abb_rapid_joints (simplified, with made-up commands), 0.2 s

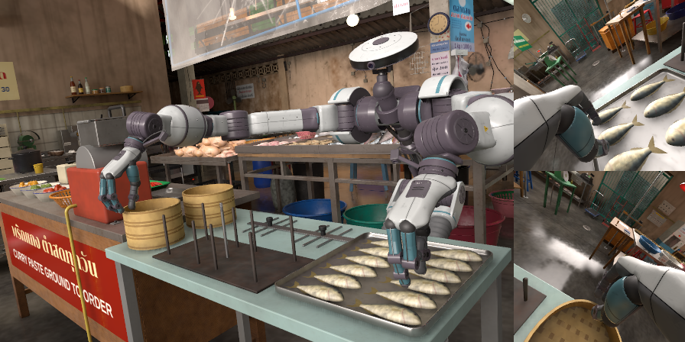R joints 127 36 -84 50 77 -61 17, 1055 -365 138, -1 1 -100, 100 -1 -1, 18, tips 21 39 153, 30 77 155, 6 77 155. L joints 120 55 -82 76 72 -58 25, 939 438 66, -1 0 -100, -100 0 1, 21, tips 21 -29 153, 23 -87 154, 8 -54 93. Torso joints 291. Base. Camera 1598 749 379, -69 -71 -15, -70 71 -11
T_ROB_R: MoveAbsJ [127.3,35.6,-83.8,50.1,76.7,-61.0,16.8], v10, fine, tool0;
T_ROB_R: g_MoveTo 17.8;
T_ROB_R: Set_thumb [21.4,38.9,153.4];
T_ROB_R: Set_index [29.7,77.1,154.6];
T_ROB_R: Set_middle [5.9,77.1,154.6];
T_ROB_L: MoveAbsJ [119.8,55.0,-81.8,76.1,71.6,-58.5,24.6], v10, fine, tool0;
T_ROB_L: g_MoveTo 21.2;
T_ROB_L: Set_thumb [21.3,-28.9,153.0];
T_ROB_L: Set_index [22.7,-86.8,154.4];
T_ROB_L: Set_middle [8.3,-54.2,92.9];
Set_torso [291.3];
Set_base [0.0,0.0,0.0];

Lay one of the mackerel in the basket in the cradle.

T_ROB_R: MoveAbsJ [125.7,36.0,-83.6,50.8,75.9,-59.7,17.4], v150, fine, tool0;
T_ROB_R: Set_thumb [21.3,38.6,153.5];
T_ROB_R: Set_index [29.7,77.2,154.6];
T_ROB_R: Set_middle [6.0,76.5,154.6];
T_ROB_L: MoveAbsJ [119.8,55.0,-81.8,76.2,71.6,-58.5,24.6], v10, fine, tool0;
T_ROB_L: g_MoveTo 21.4;
T_ROB_L: Set_thumb [21.5,-28.8,153.1];
T_ROB_L: Set_index [22.5,-87.1,154.5];
T_ROB_L: Set_middle [8.2,-54.6,92.8];
Set_base [0.1,0.0,0.0];
